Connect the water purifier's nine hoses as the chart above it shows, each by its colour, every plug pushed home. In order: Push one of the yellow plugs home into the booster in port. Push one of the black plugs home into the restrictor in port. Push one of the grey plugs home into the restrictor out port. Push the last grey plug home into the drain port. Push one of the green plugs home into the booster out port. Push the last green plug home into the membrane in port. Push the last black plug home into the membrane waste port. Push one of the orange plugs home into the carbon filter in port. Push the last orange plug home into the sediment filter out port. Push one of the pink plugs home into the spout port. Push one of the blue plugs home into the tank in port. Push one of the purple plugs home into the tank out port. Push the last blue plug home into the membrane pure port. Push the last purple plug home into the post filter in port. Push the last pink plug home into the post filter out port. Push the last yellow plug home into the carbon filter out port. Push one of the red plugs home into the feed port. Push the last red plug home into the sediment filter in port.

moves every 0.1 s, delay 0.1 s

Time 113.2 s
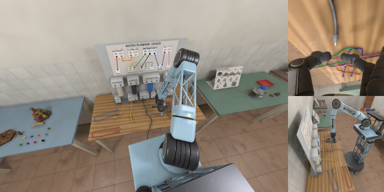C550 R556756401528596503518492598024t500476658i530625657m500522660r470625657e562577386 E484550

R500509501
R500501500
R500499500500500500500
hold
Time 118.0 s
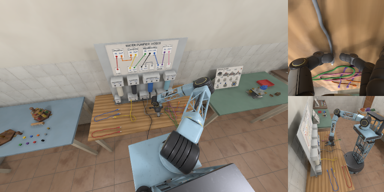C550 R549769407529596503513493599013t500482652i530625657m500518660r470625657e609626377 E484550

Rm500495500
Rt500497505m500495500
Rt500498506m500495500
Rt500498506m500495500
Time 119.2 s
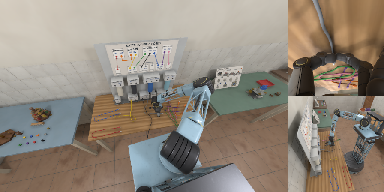C550 R549769407529596503513493599000t500489652i530625657m500509661r470625657e609626377 E484550

Rt500499506
hold
hold
Rt500499506m500495499
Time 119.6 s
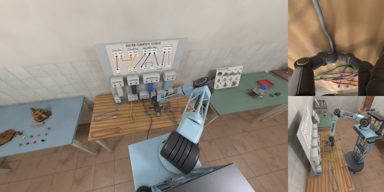C550 R549769407529596503513493599000t500491652i530625657m500510661r470625657e609626377 E484550

Rt500494506m500502499
R504505500t500489507m500505499
R505504500t500483507m500508498
R507501499t500477508m500510499
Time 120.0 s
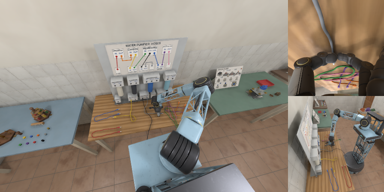C550 R549769407529596503513493599000t500490653i530625657m500513661r470625657e609625376 E484550

R508497498t500477507m500508500
R508492498t500481505e508495494
R507490498t500487503
R508487499t500495501
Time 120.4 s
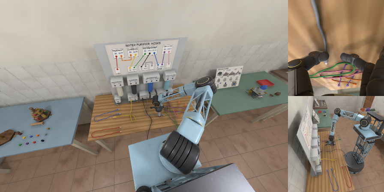C550 R552766407529596503513493599032t500467660i530625657m500522660r470625657e611623375 E484550

R508485499t500507498
R508485498t500511497
R507487499
R505491500
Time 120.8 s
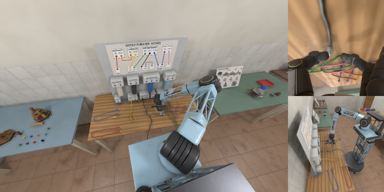C550 R555760406529596503513493599028t500471659i530625657m500522660r470625657e614617372 E484550

hold
hold
Rt500501500
hold
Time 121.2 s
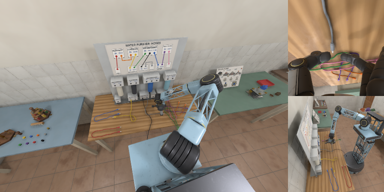C550 R556759406529596503513493599024t500474658i530625657m500522660r470625657e615615371 E484550

hold
hold
R497510504500498500500
R494520507500495500500
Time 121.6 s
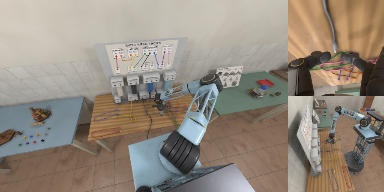C550 R556759406529596503512493599024t500475658i530625657m500522660r470625657e615615371 E484550

R493521507500495500500
R496517505e494517505
R499515501
R500514500
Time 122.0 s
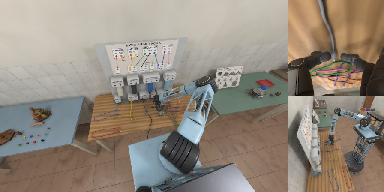C550 R554768409529596504507493600024t500475658i530625657m500522660r470625657e611621374 E484550

R499508500
hold
hold
hold
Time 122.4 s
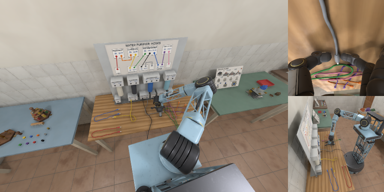C550 R554770409528596504507493600023t500476656i530625657m500522660r470625657e611624375 E484550

Rt500499502
Rt500498503
R499502505501499500500
R498500514501496500500
R498499517500493499500
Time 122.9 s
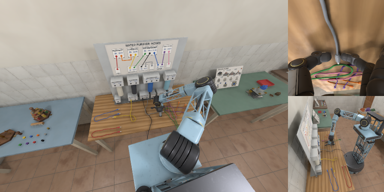C550 R554770410528596504506493600023t500476657i530625657m500522660r470625657e611623375 E484550

R499500511500490499500t500499502e497499502
R500501505501491500500e500500500
R501503502e502500499
R500504501t500500501
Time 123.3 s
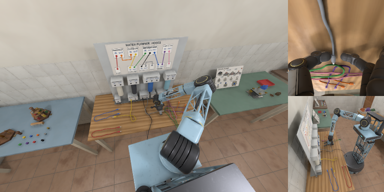C550 R553769414528596508494494600024t500475659i530625657m500522660r470625657e609622376 E484550

R500504500
hold
hold
R499501508501499500500
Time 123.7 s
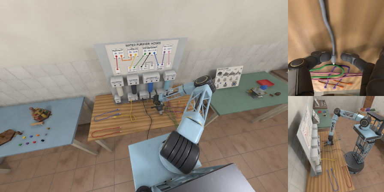C550 R553769414528596508493494600024t500475658i530625657m500522660r470625657e609622376 E484550

R498499514501498500500
R500499509500498500500
R502500501500498500500t500500501
R502502498501498500500
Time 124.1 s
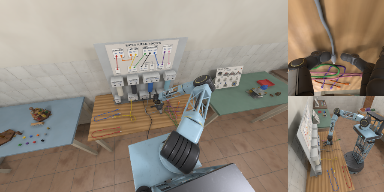C550 R553769418527596508491494599024t500475659i530625657m500522660r470625657e608622377 E484550

R500504499
R500504499
Rt500499501
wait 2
Rt500502501m500496500
Rt500504501m500495500
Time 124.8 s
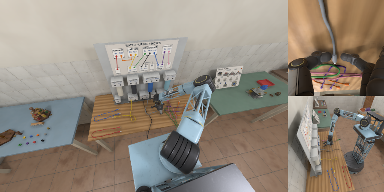C550 R553769417527596509489493599022t500476657i530625657m500522660r470625657e608622377 E484550

Rm500495500
Rm500495500
Rt500503501m500495500
Rm500495500
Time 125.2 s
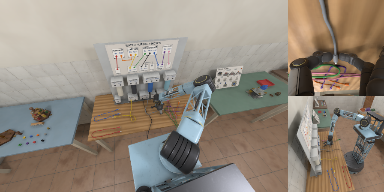C550 R553770417527596509489493599014t500480657i530625657m500517660r470625657e608622377 E484550

Rt500503501m500495500
Rt500501499m500495497r500499501
Rt500508496i500497503m500485491r500494505
Rt500514492i500493506m500477484r500493506
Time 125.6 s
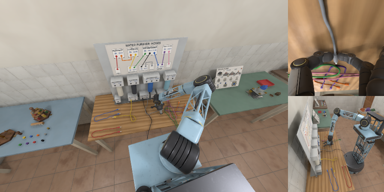C550 R553769417527596509489493599009t500481658i530625657m500513661r470625657e608622377 E484550

R500502501t500516491i500492507m500475482r500493506
Rt500517491i500492506m500474482r500492506
Ri500492506m500473482r500492506
Ri500492506r500492506
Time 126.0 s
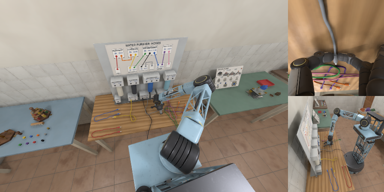C550 R553770417527596510489493599007t500482656i530620661m500512659r470618663e608622377 E484550

Ri500492506r500492505
R499496499m500473481r500492505
R496487498500500499500i500492506r500493504e501492499
R492479500504496497500i500492505r500492504e497487501
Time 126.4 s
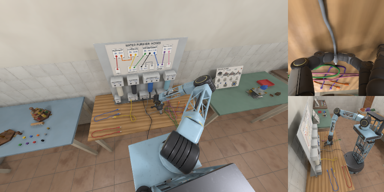C550 R553769417527596511489492599006t500483657i530616665m500512660r470607670e608621376 E484550

R489476503512489494500t500513493i500492505m500477484r500493504
R488479506519485494500t500512493i500492505m500477485r500494503e484481508
R489486506520484496500t500514492i500492505m500475482r500495502e489487506
R492489507520483498500t500516491m500473480r500497501
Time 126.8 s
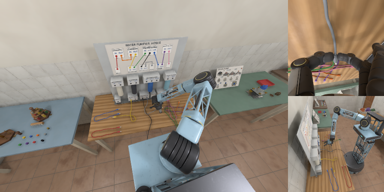C550 R550760418530592525478481596006t500483657i530607670m500512660r470600674e605614378 E484550

R493491508518482501500r500497501
R494491508516480504500e525508484
R495491508515478507500
R497491510512475510500
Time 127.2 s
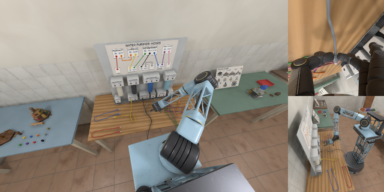C550 R546755423518579559452455575006t500483657i530600675m500512660r470595676e609614375 E484550

R496492512509473511500e545499463
R497494512504473511500e543500461
R497496512501474510500
R497497514499474508500
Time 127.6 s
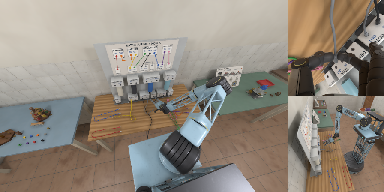C550 R543751428483571569436439547006t500483657i530600675m500512660r470594676e625613362 E484550

R496499514496475506500
R497499515494475504500
R495500517493474501500
R494501518492474498500
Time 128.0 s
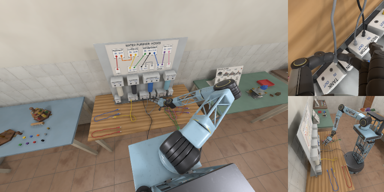C550 R540751434454571554428435525006t500483657i530600675m500512660r470594676e632613355 E484550

R493501522491474496500
R491502528490474494500
R491504531491478494500e462505536
R491506531495487496500e468509529
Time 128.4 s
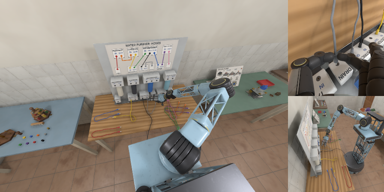C550 R537751443443579524419441502006t500483657i530600675m500512660r470594676e625615362 E484550

R494505524498495498500e481512517
R498503511t500515492
Rt500511494i500499500m500478485r500498501
Rt500513493m500476483r500498501
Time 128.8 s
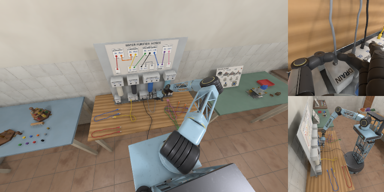C550 R534753452444582513417444494006t500483657i530600675m500512660r470595676e616619370 E484550

Rt500515492m500473481r500499501
Rt500515491i500498501m500472479
Ri500514491r500514493
Ri500516490r500517491
